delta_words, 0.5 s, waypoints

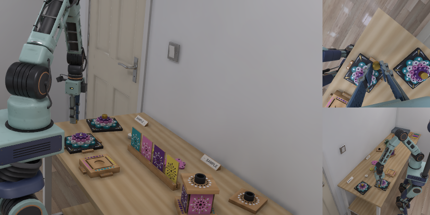R -330 631 1567, 0 100 0, 12 0 99, 27. Base. Camera 723, 3 33 94, 99 -10 0

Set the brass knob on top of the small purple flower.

R right 33 up 1 near 52 ccw 27 close 16
